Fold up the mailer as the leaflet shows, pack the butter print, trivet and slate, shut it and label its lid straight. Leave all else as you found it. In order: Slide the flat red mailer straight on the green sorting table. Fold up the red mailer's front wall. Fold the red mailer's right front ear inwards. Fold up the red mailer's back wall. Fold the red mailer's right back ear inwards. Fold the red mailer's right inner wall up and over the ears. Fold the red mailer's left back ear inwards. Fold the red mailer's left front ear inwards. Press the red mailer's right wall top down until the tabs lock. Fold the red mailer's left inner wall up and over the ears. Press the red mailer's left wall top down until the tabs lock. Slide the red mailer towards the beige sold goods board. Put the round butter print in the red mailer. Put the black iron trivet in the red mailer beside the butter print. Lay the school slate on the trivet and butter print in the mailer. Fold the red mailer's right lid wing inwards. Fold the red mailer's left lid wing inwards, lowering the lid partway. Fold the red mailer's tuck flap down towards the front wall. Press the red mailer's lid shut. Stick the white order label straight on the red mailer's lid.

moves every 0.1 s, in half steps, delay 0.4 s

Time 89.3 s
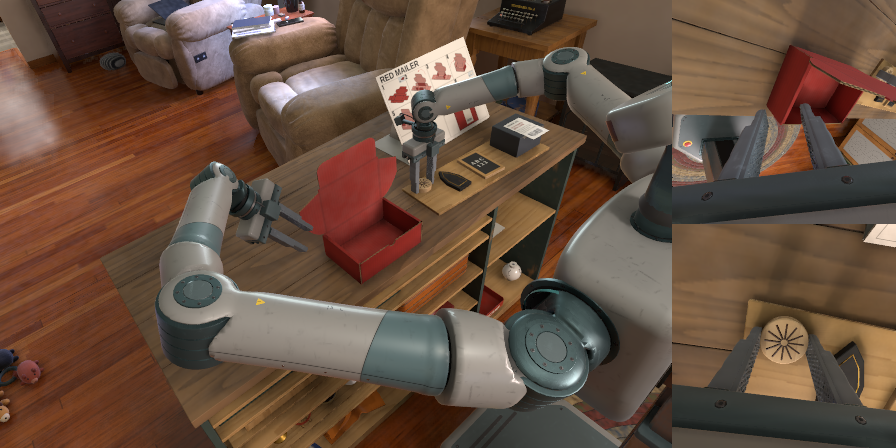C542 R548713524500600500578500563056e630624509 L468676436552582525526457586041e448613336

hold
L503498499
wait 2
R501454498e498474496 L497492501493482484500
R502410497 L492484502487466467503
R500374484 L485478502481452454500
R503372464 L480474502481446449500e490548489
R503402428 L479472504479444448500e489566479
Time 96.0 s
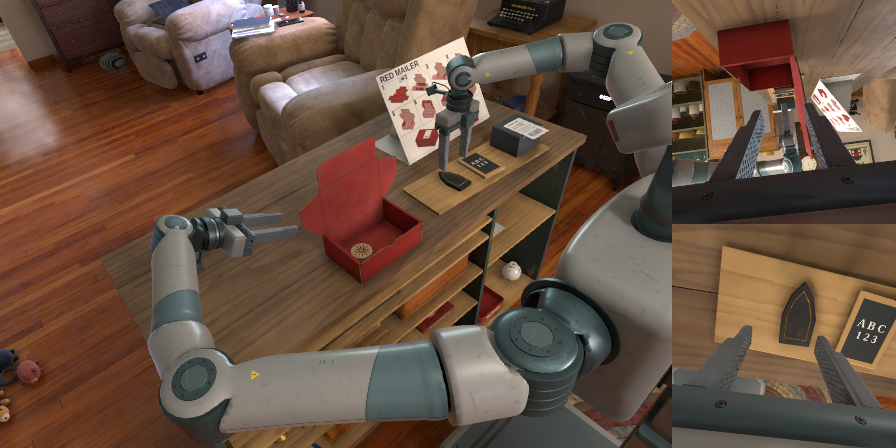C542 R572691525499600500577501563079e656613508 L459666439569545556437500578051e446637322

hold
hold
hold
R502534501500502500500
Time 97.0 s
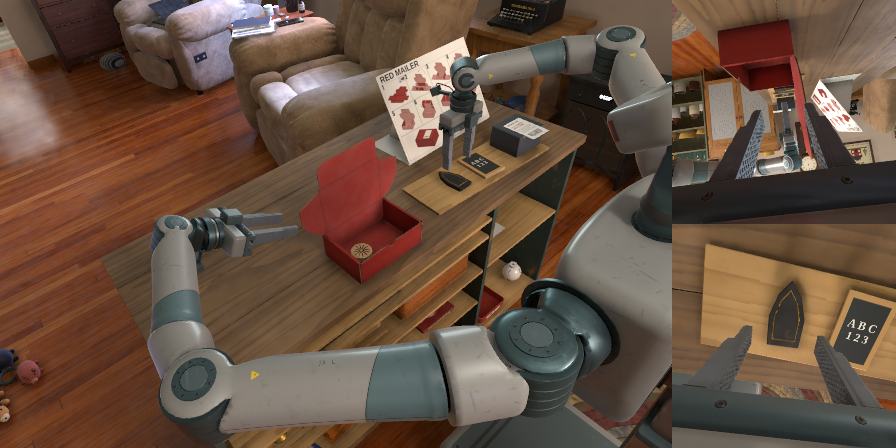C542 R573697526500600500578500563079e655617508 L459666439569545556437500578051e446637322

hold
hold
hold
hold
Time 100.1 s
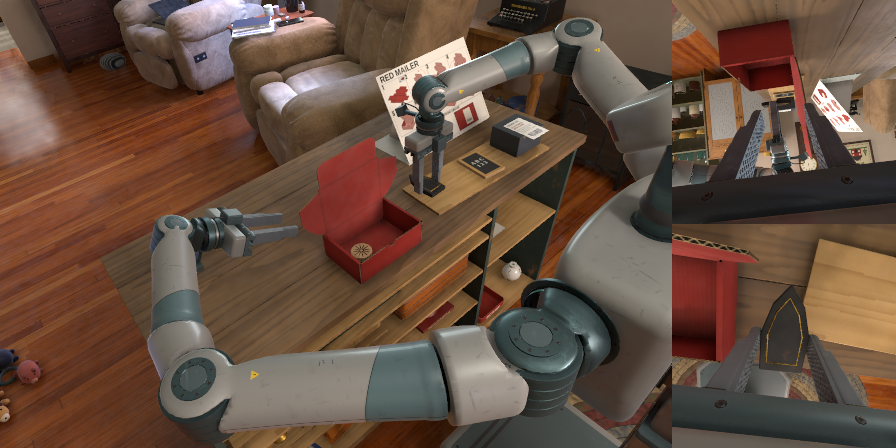C542 R542689489500600500578500563057e622606503 L459666439569545556437500578051e446637322

R432578441e411548470
R459602467e437562484
R482608487e462562494
R497594498
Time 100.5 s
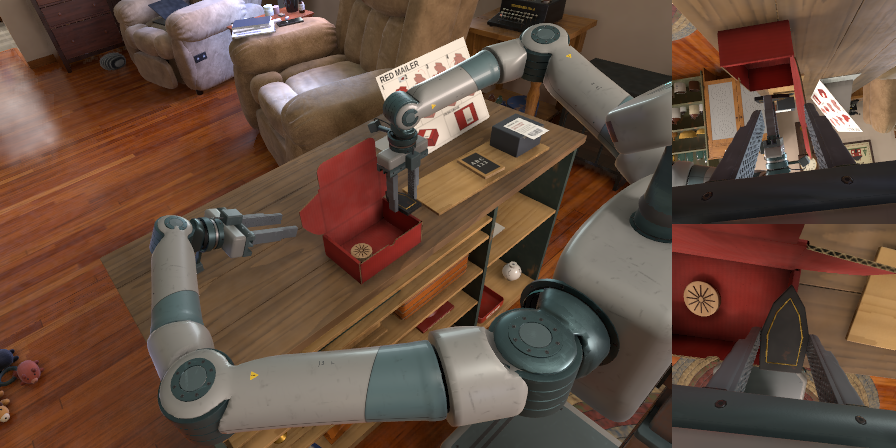C542 R524690474501600500578500563057e602607497 L459666439569545556437500578051e446637322

R502574501
R502544501
R503522499500500500513
hold
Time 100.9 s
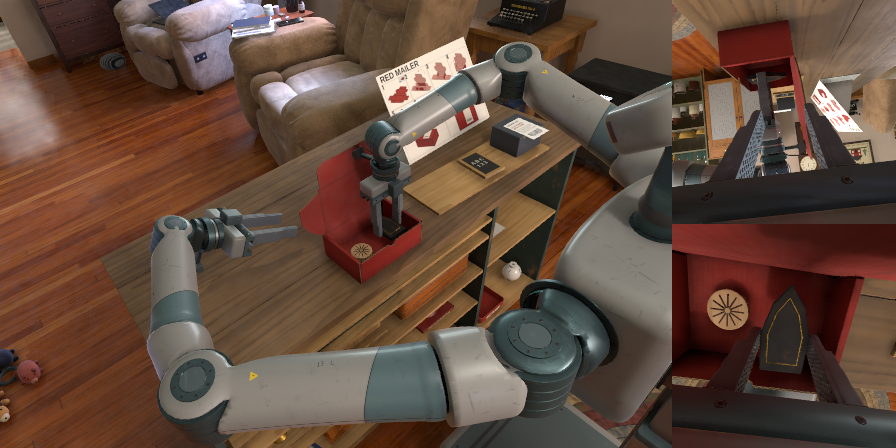C542 R516706468500600500578500563057e594616495 L459666439569545556437500578051e446637322

hold
R504500500
hold
hold
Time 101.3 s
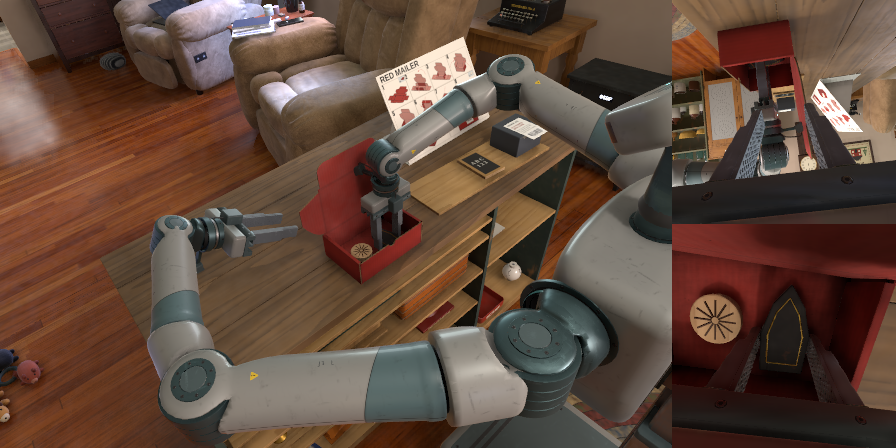C542 R516714468500600500578500563070e593620495 L459666439569545556437500578051e446637322

hold
hold
hold
R502452501
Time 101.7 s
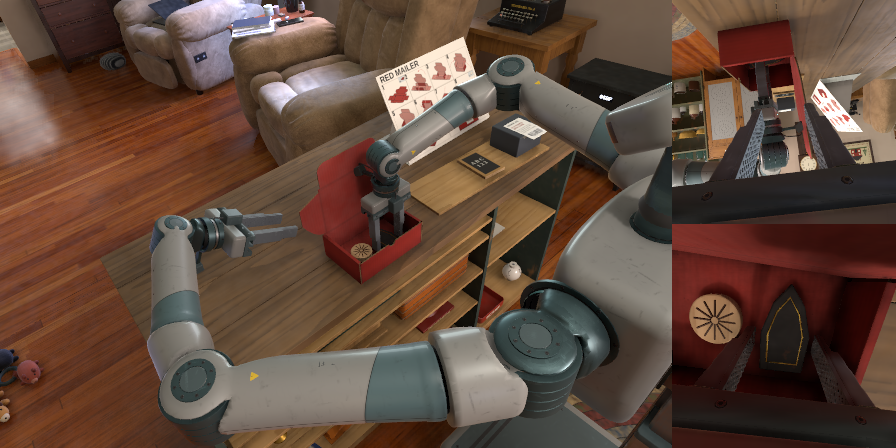C542 R517714468500600500578500563070e593620495 L459666439569545556437500578051e446637322

R503406502
R511368509
R527366521500500500504
R552396545500502500500e563442516
R579432570500502500506
R598468590500504500500
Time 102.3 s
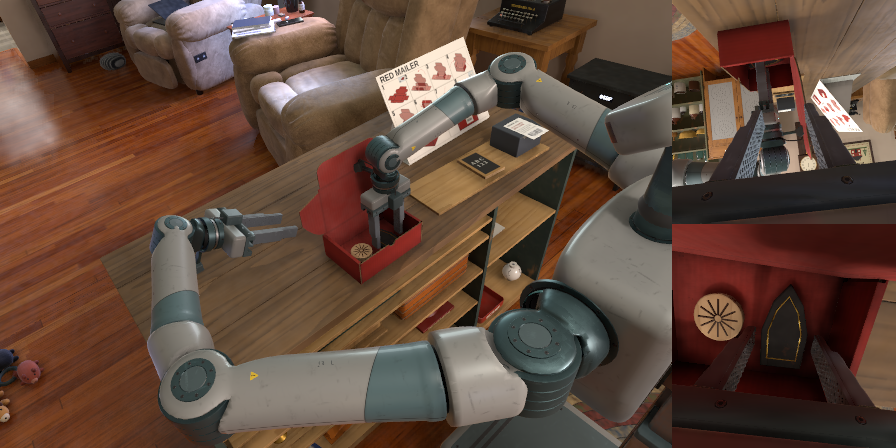C542 R516706469500600500578500563070e595614495 L459666439569545556437500578051e446637322

R607488598500504500504
R609496602
R610500600501504498504e612508531
R610502600501504498500e610510526
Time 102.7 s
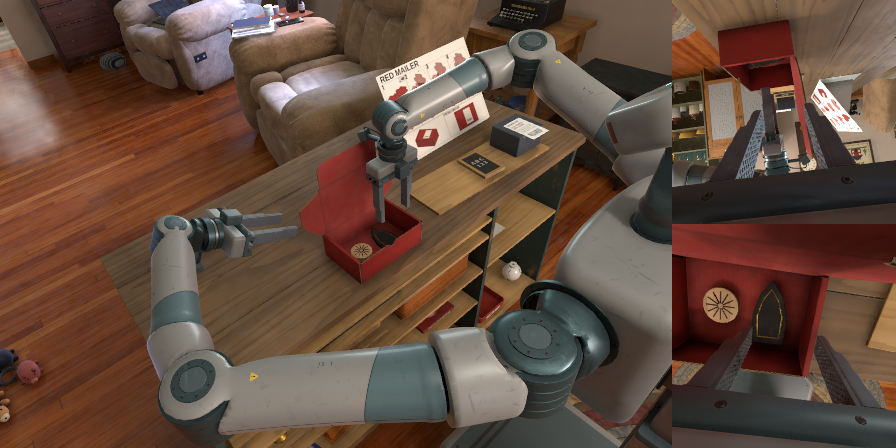C542 R525690476500600500578500562078e609606499 L459666439569545557437500578051e446637323

R610502600501506498503e609510520
R612502601e609516516
R611502603500504500504e605518511
R611502603500504500500e603520507
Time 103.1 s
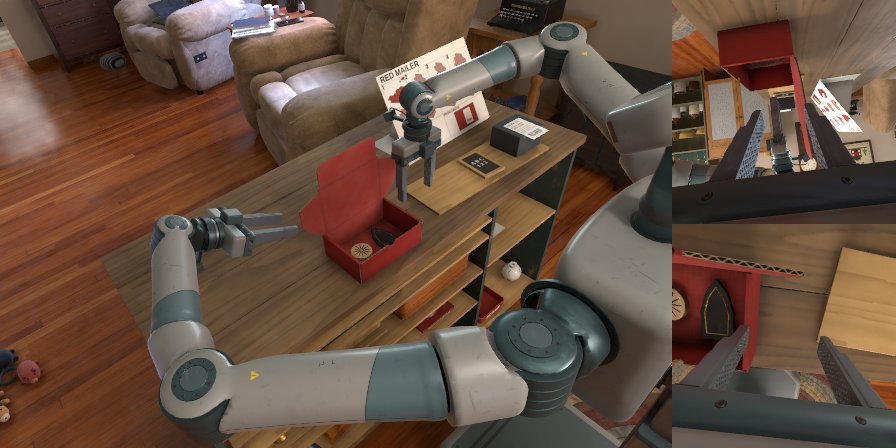C542 R542689493499600500580500560086e628608505 L459666439569545556437500578051e446637322

R609502602500504500504e596520503
R610500600501506498500e591522500
R610502600501504498503e584518496
R610502600501506498500
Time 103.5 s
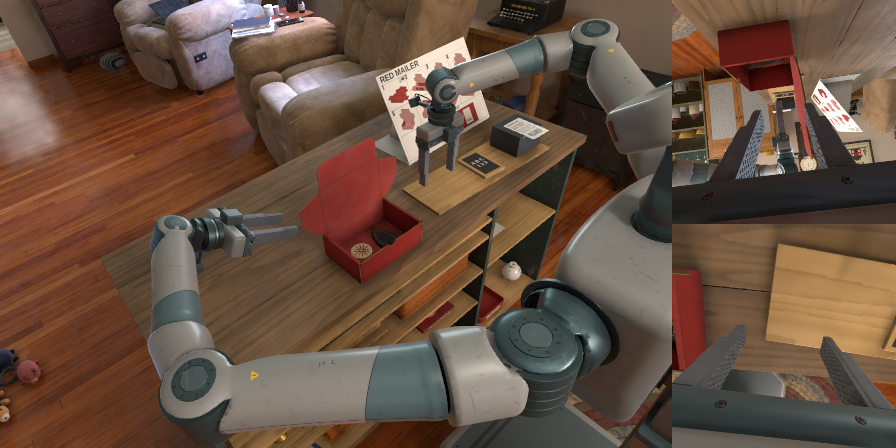C542 R559690509500600500581500558093e646610507 L459666439569545556437500578051e446637322

R609502602500504500504
R610502600500504500500
R606502595501504498500
R578500569
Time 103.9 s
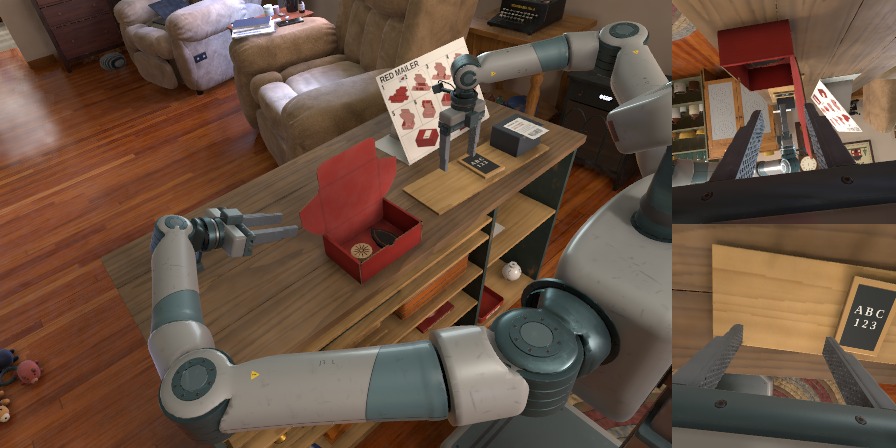C542 R577691526500600500583500556100e661613507 L459666439569545556437500578051e446637322

hold
hold
hold
hold
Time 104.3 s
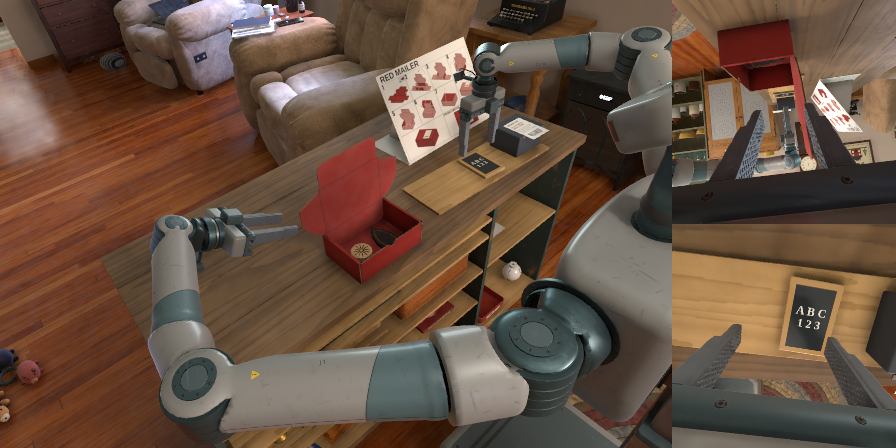C542 R594691542500600499584501554104e672617505 L459666439569545556437500578051e446637322

hold
R500534500e495506501
R500568500502502501500
R502592501
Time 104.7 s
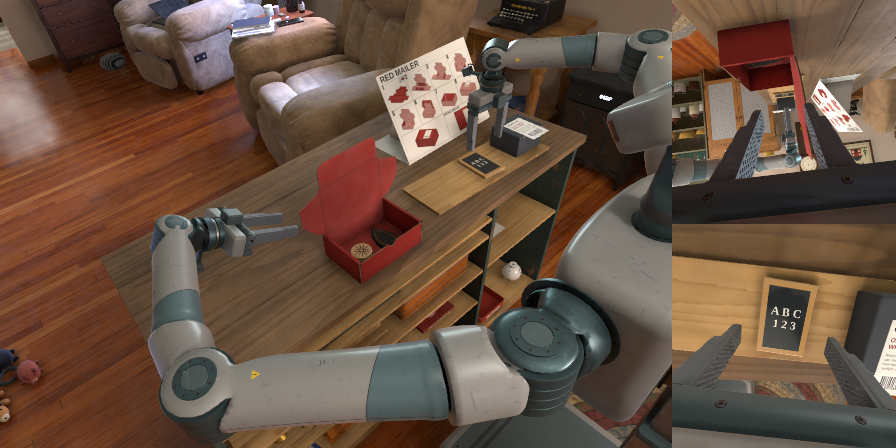C542 R597691545500600500584500554104e673617505 L459666439569545556437500578051e446637323

R502594501
R503582499
R501568498
R501542498
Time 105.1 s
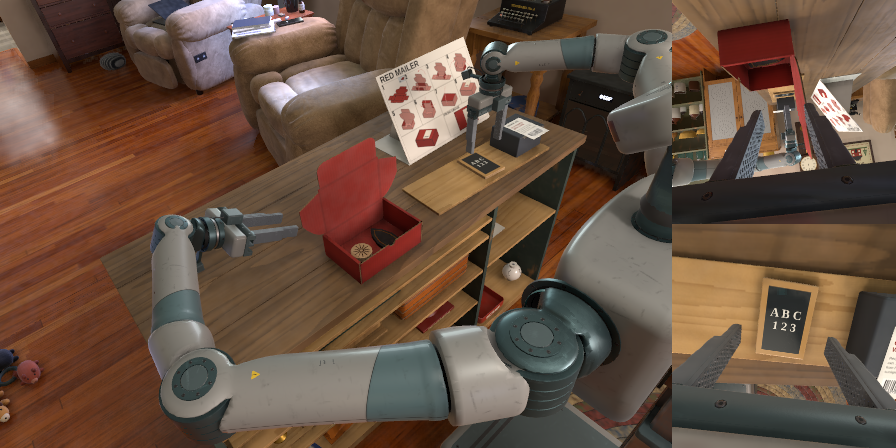C542 R597697545500600500585500553104e672619506 L459666439569545556437500578051e446637323

hold
R501506498
hold
hold
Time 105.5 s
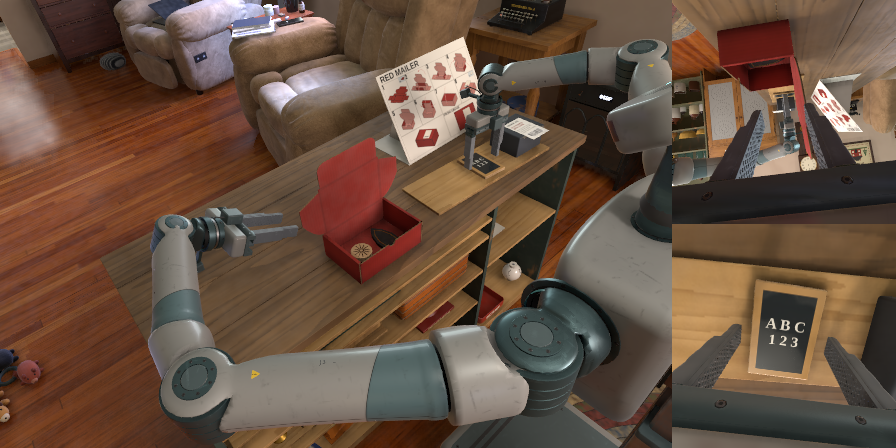C542 R597711545500600500585500553104e671624507 L459666439569545556437500578051e446637323

R501498498500500500460
R501498498500500500460
R501498498500500500460
R501498498500500500490
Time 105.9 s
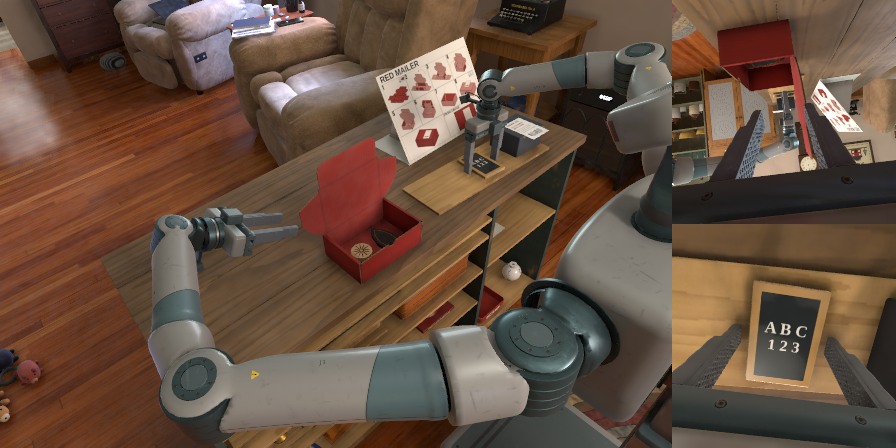C542 R597712545500600501585500553104e671625507 L459666439569545556437500578051e446637322

R501498498500500500490
R501498498500500500490
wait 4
R501452498
R498406496e500462496
R486370485e497446494
R472370465e484442495
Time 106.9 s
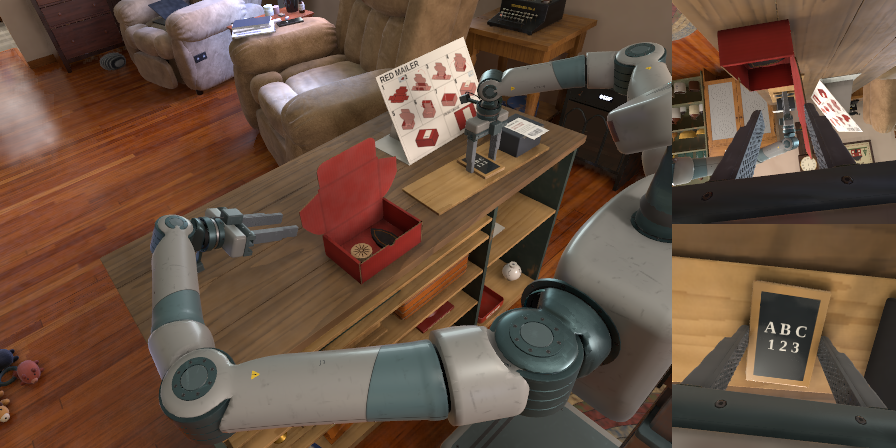C542 R597712545500600500585500553084e671625507 L459666439569545556437500578051e446637323

R446402438498496499500e468454500
R423436417e451464504
R407470401498494499500e438474507
R403486394500494500500e428478508
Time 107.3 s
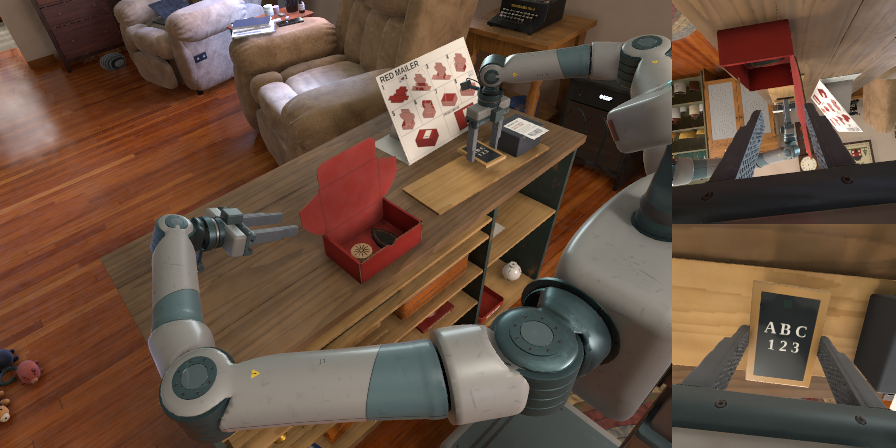C542 R595696543500600501585500553084e672618506 L459666439569545556437500578051e446637322

R400494390500494500500e419480508
R400496390499494502500e413482506
R399498392499494502500e405484504
R399498392499494502500e404486501
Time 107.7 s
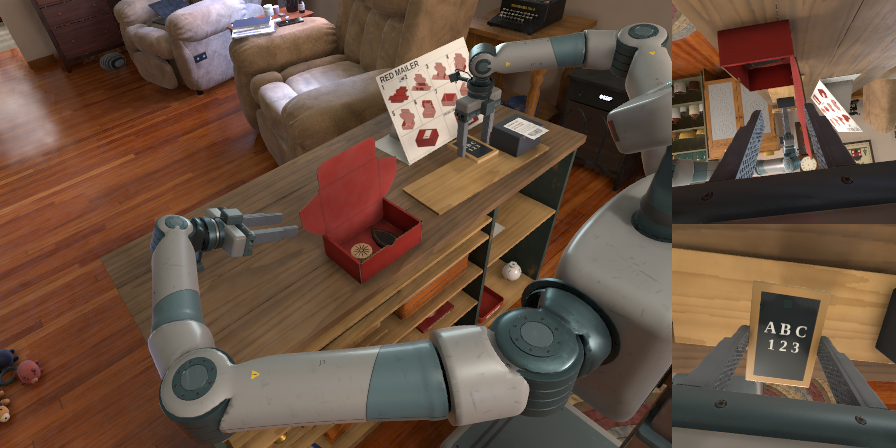C542 R584689531500600500584500555084e666614506 L459666439569545556437500578051e446637323

R399498392499494502500e394488498
R396498392499494502500e387490494
R393498397e382488488
R390498403499496502500e374490481
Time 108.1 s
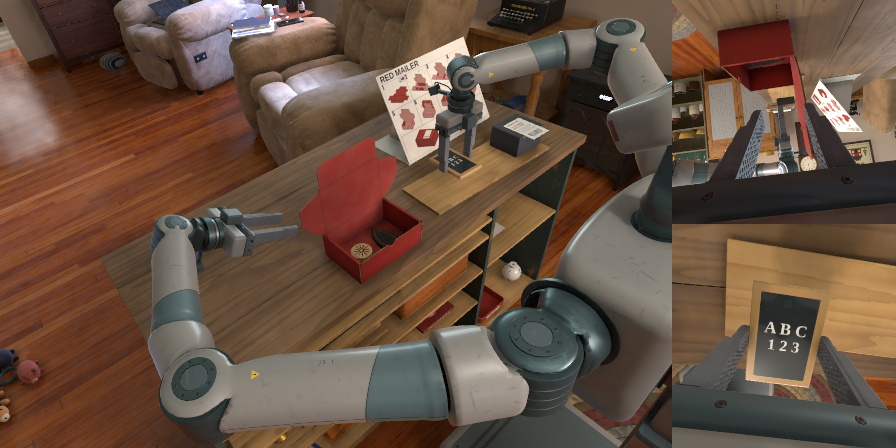C542 R565689512500600501581499558084e650609507 L459666439569545556437500578051e446637323

R386498407499496502500e373492476
R385498408e369496469
R383498410e368502464
R385498411500498500500e366504456
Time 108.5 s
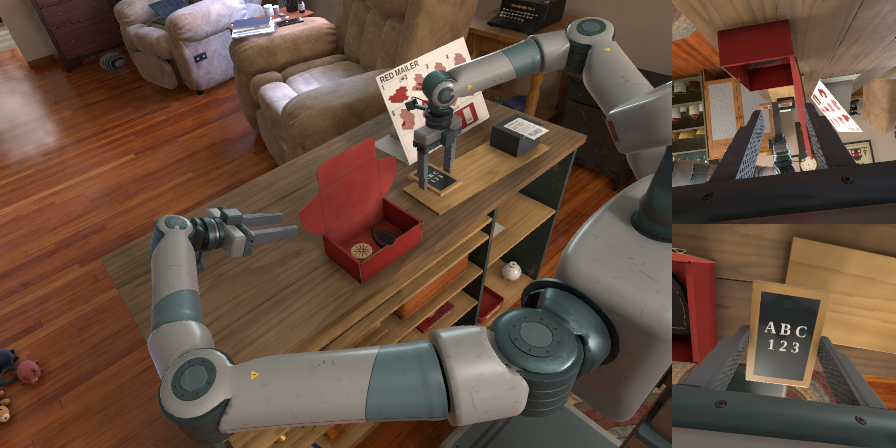C542 R550689497500600500580500560084e637608506 L459666439569545556437500578051e446637322

R385498411e372504450
R386504414501496503500e375508445
R393526421
R408552432
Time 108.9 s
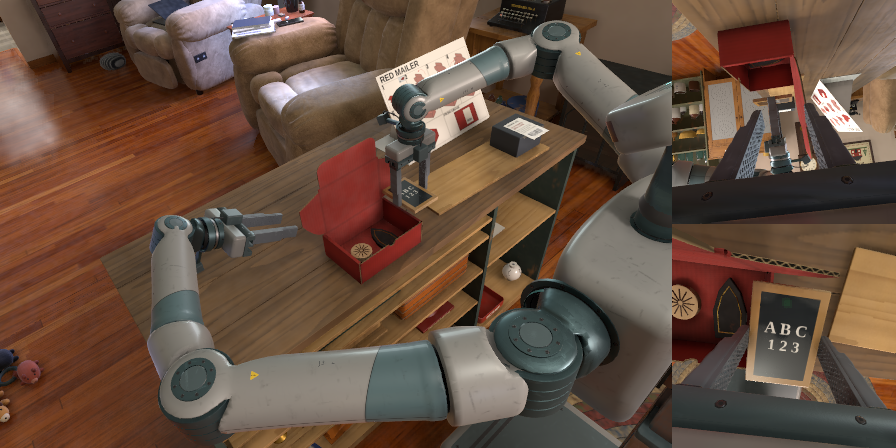C542 R531689483500600500579500561084e616606502 L459666439569545556437500578051e446637322

R436582455
R465598477
R489594496
R498576499
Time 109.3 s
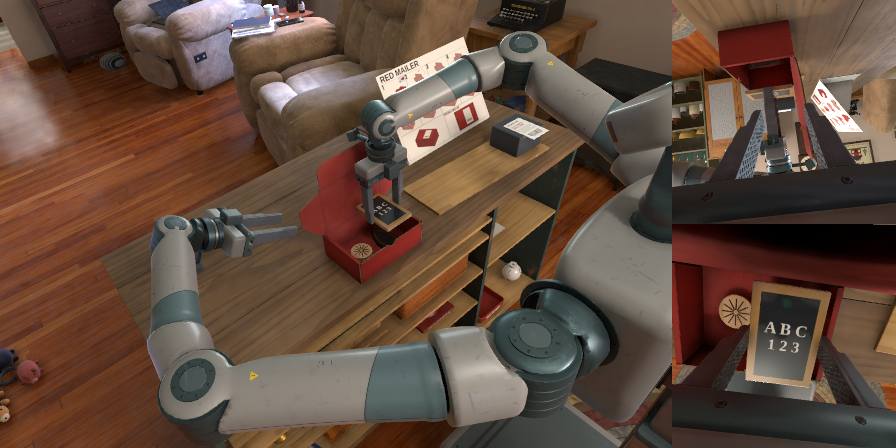C542 R511692468500600500578500563084e591608491 L459666439569545556437500578051e446637322

R503546499500500500500
R503522499500500500514
R503506499
hold
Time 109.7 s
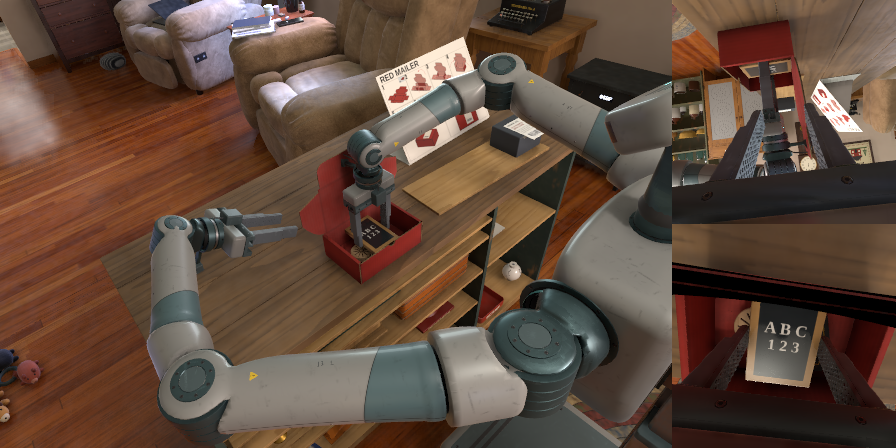C542 R506707465500600500578500563084e585618490 L459666439569545556437500578051e446637322

hold
hold
hold
hold
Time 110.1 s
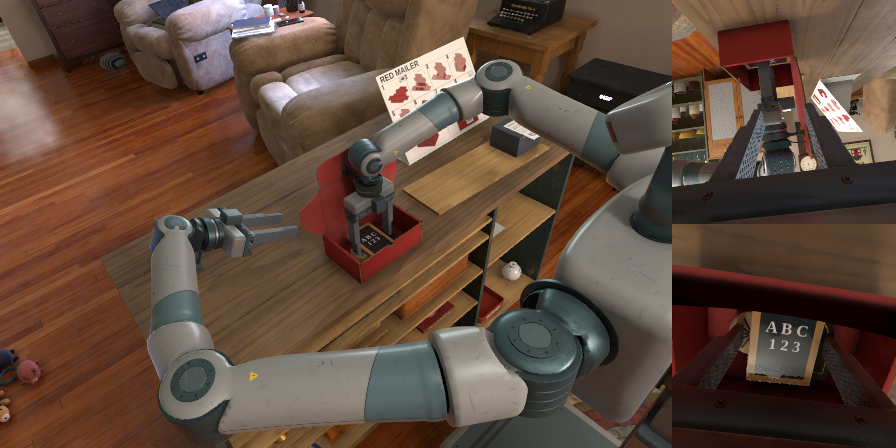C542 R506710465500600500578500563098e585620490 L459666439569545557437500578051e446637322

R503452499
R508408502499502502500e513448498
R526382511491510507500e553436520
R551390523482522515489
R576420536473534521500
R594444546466542526482
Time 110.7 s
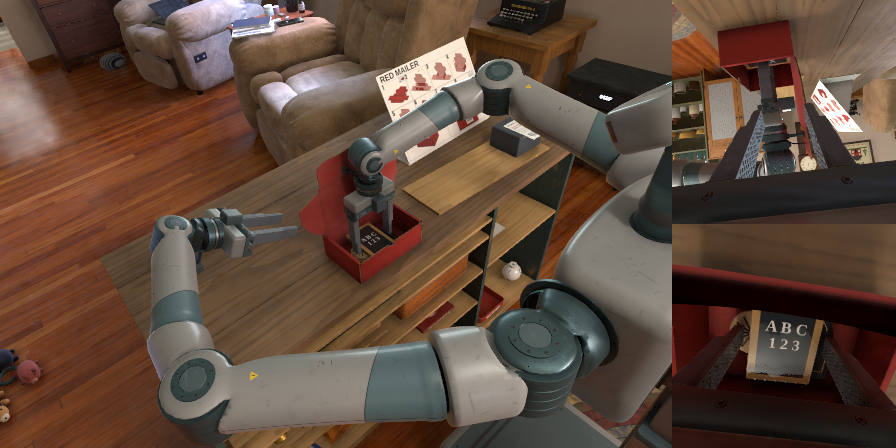C542 R506705465500600500578500563098e586617490 L459666439569545556437500578051e446637322

R602462551462546529500
R602468551459546529485
R591472551458548524500e681544547
R575474549455548517494
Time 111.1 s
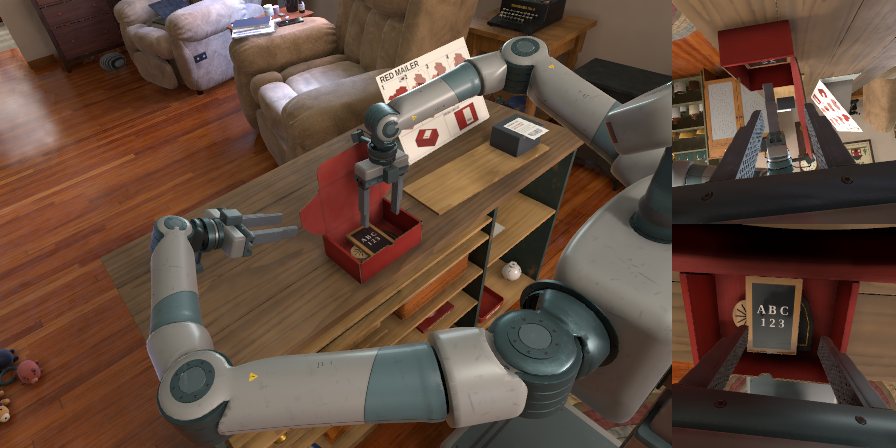C542 R516690470489599489586515549072e605611499 L459666439569545556437500578051e446637323

R555476549451548508500
R540480547449546504500
R531480546447544499500
R528482547447544499500
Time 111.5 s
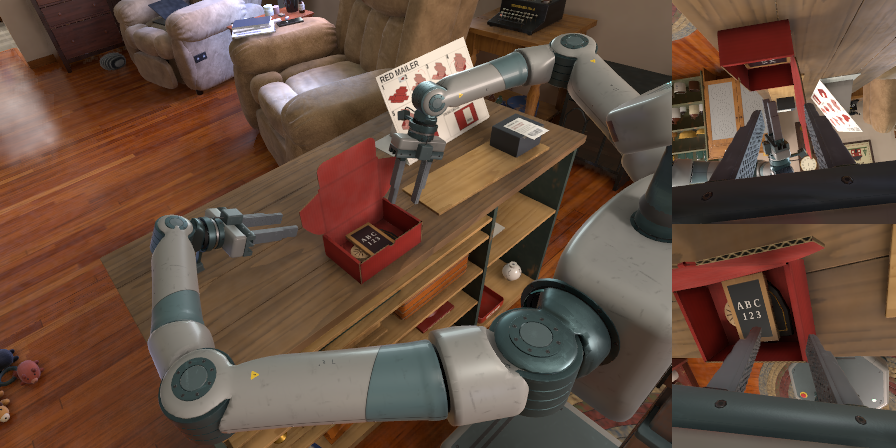C542 R531686479470591473591536519051e635617508 L459666439569545556437500578051e446637322

R525480548447544499500
R525480548447544499500
R524478549445544498500
R523478548446544496500e544534496 Le500500507
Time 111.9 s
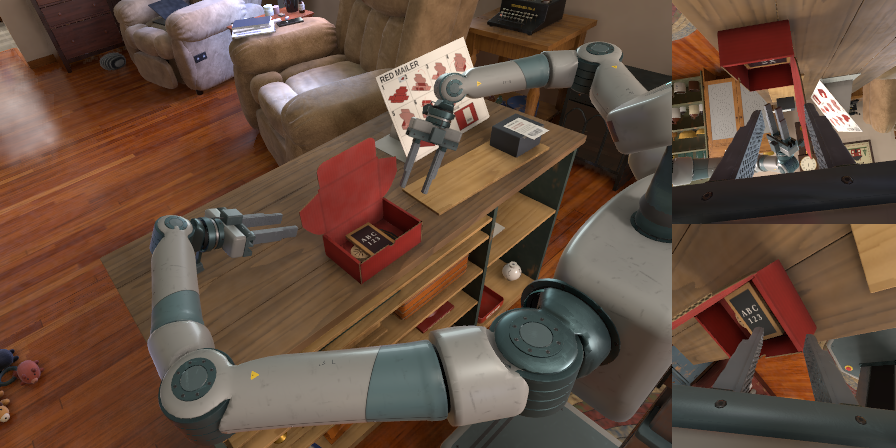C542 R536683486460581457591537484051e649625510 L459666439569545556437500578051e446637322

R522478550446544496500e544532496
R521478552448544497500e544530496
R514480559447544499500e533532496
R500484570450542498500
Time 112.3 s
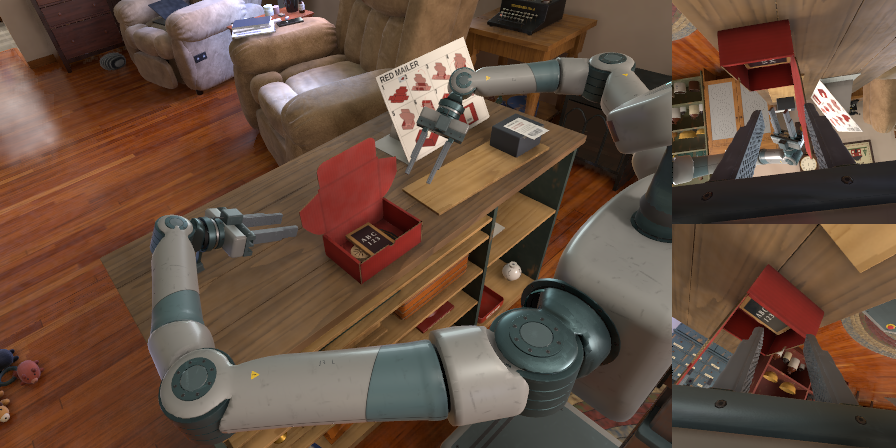C542 R540680493450568447585529456051e656630510 L459666439569545556437500578051e446637322

R467492583463532499500
R436500592479518499500 L501500505
R408506597490508501500 L502504536
R401510593 L501508566e500526579
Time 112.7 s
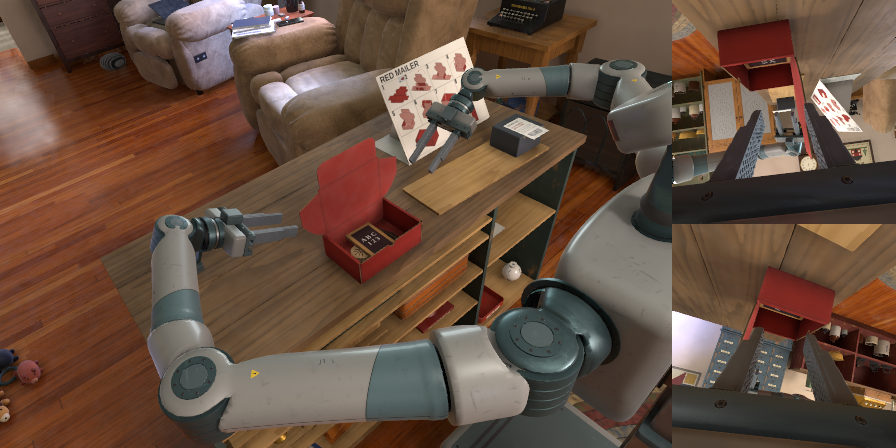C542 R542677504435551443569507428051e664636509 L459666439569545557437500578051e446637322

R426508566 L502506564e501530577
R459504534 L503504541e502524552
hold
hold
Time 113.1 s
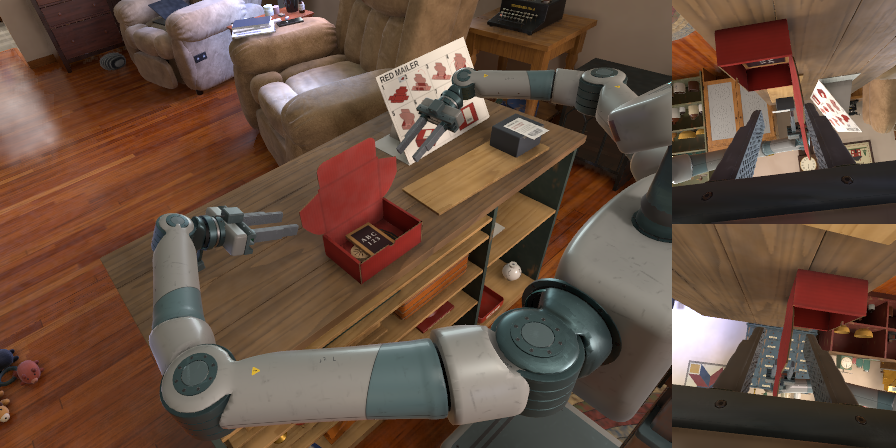C542 R530677519431545443563499423051e648640510 L459666444569545556437500578051e446638327

hold
R500500500
hold
hold
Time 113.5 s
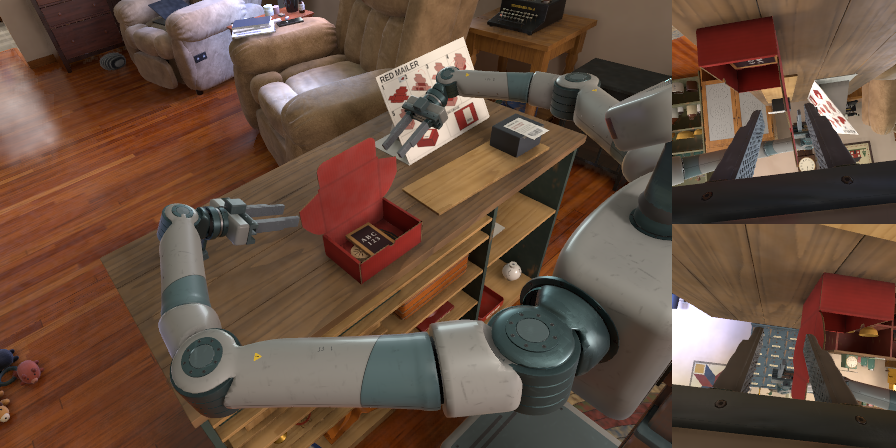C542 R525678523431545443563500423051e640640510 L459667449569545556437500578051e446640332

hold
L501496498
L499496497
hold
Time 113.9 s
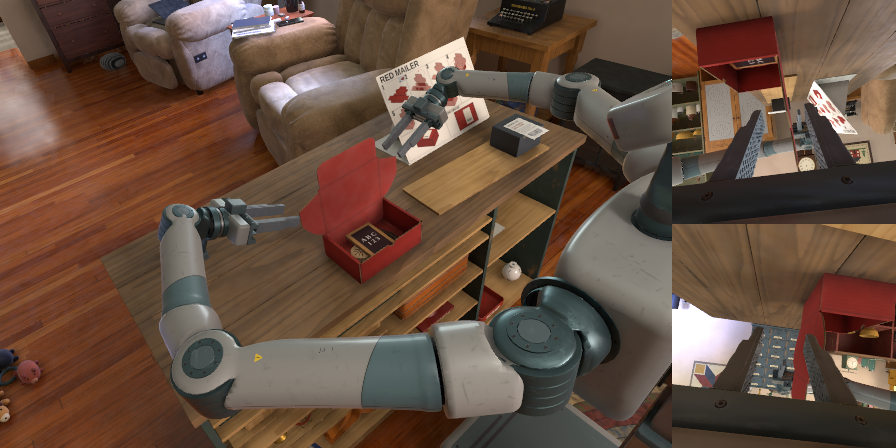C542 R525678524431545444563500422051e640640510 L459667449569545556437500578051e446640332

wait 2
R492502490 L536510526
R479506481 L567520551
R470510473 L595530575e504514556
R466512471e473506498 L603534582
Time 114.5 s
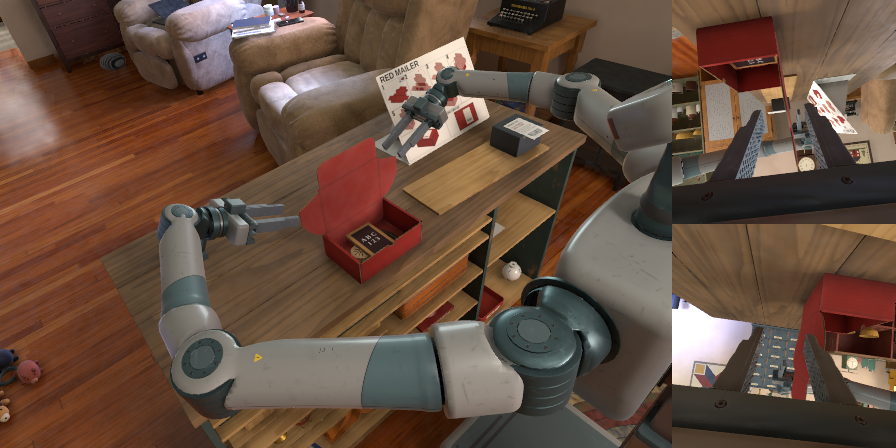C542 R525678524431545444563500422051e640640510 L459667449569545556437500578051e446640332

R466510471 L607534582
R467508469 L601530576
R467510469 L574522555
R471512467 L543512530500500500460
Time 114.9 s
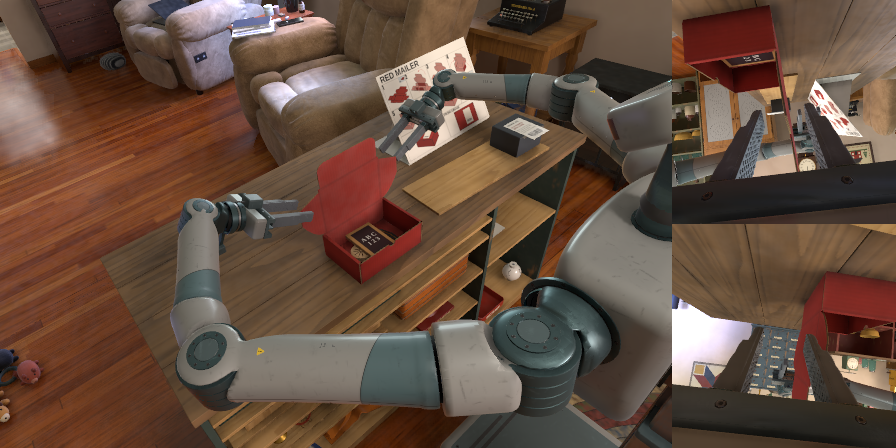C542 R522679521431545444563500422051e639641510 L468670457569545556437500578051e446642336

R494508455 L514504511500500500460
R521500441 L504498500500500500467
R541494427
R542490420
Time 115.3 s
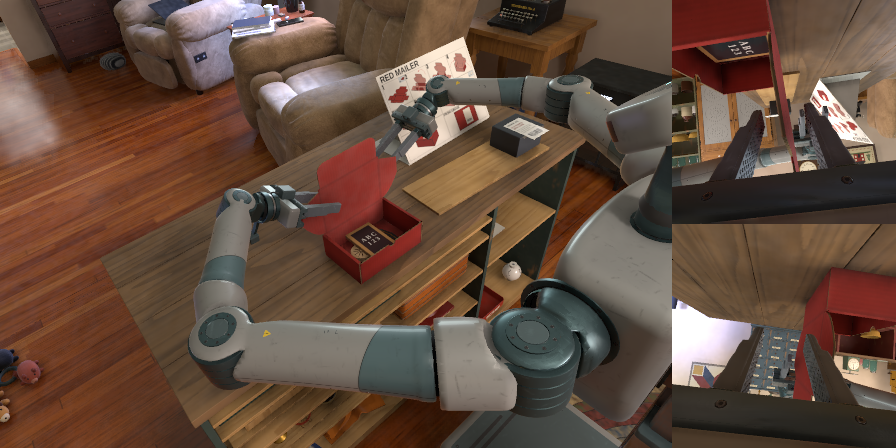C542 R515682516431545444563500422051e635642510 L484675469569545556437500578033e448644346

R519486416e538484502
R493480414
R465474417
R449474426
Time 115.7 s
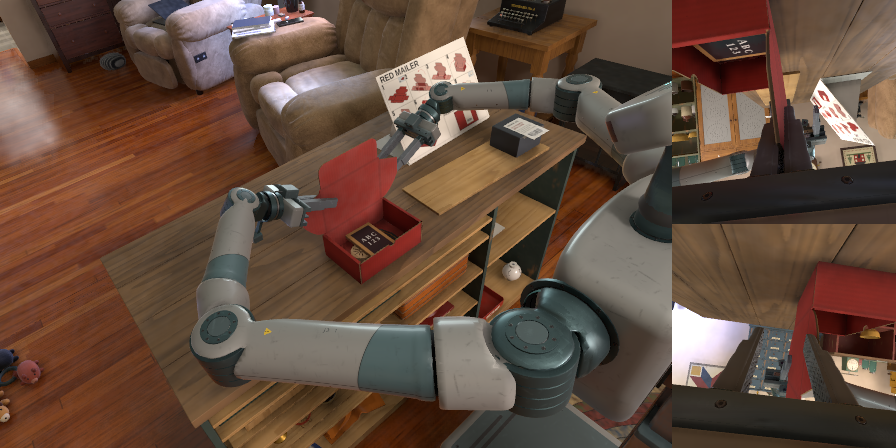C542 R519682506430545444563500422050e645641510 L484676469570545556437500578003e448645347

R436472439
R431470452 L502498501
R446478470
hold
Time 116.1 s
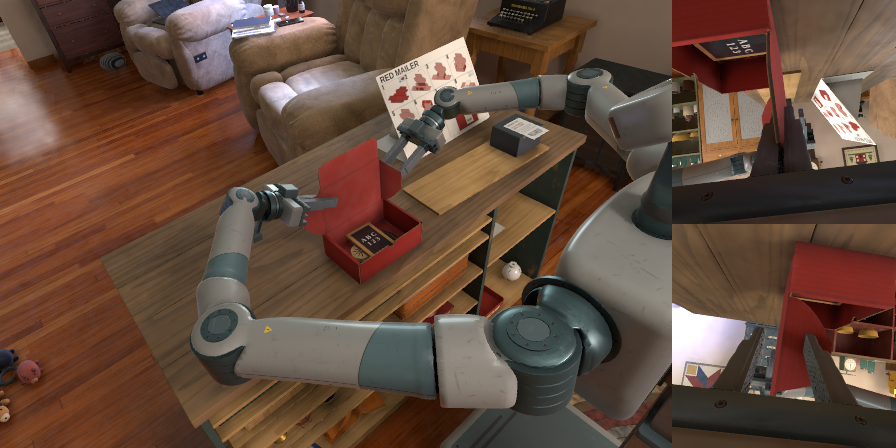C542 R516679493431546444563500422051e645638510 L484676469570545555438500578003e448644347

hold
R499496497500502500469
hold
hold
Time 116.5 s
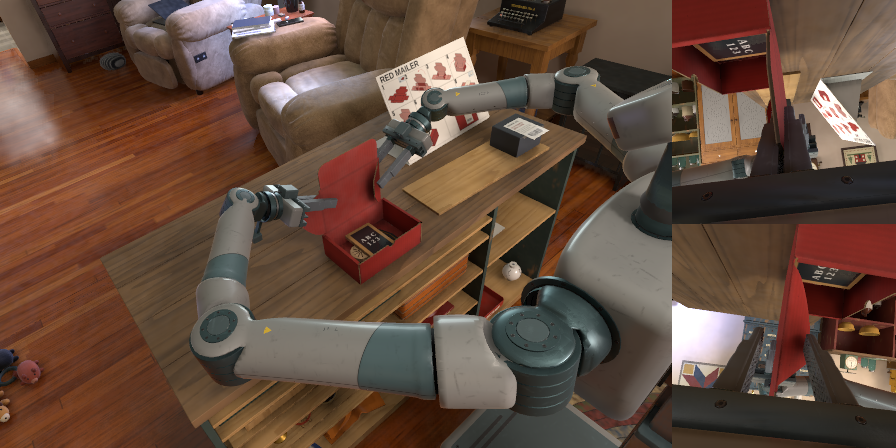C542 R507676487431545443563500423051e637636510 L484676469570545556437500578003e448644347

R502498501
hold
R502498501502500501480
hold
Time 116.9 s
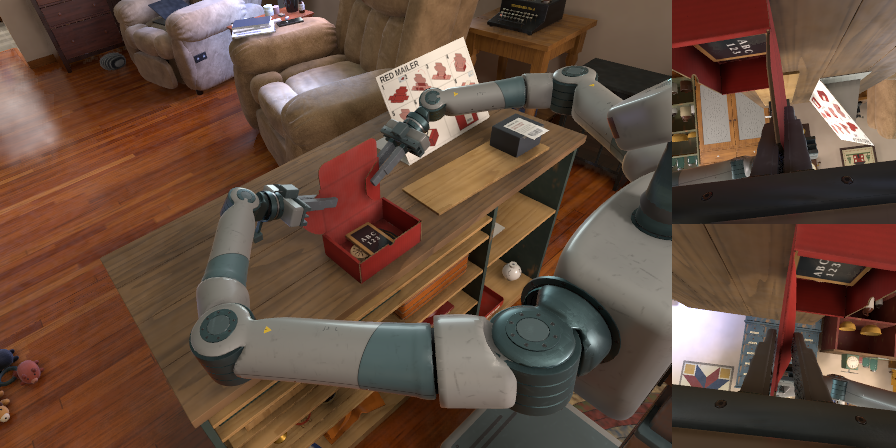C542 R507675487431545444563500422020e637636510 L484676469569545556437500578003e448644347

hold
R500498500500502500500
hold
hold
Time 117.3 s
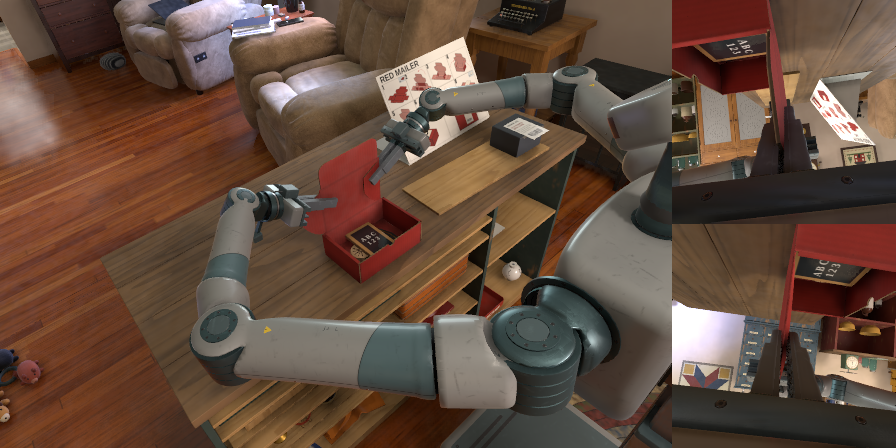C542 R507675487431545443564500423008e637636510 L484676470569545556437500578003e448644347

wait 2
L502496497500500500540
L502496497500500500540
L502496497500500500540
L501500498500500500514
hold
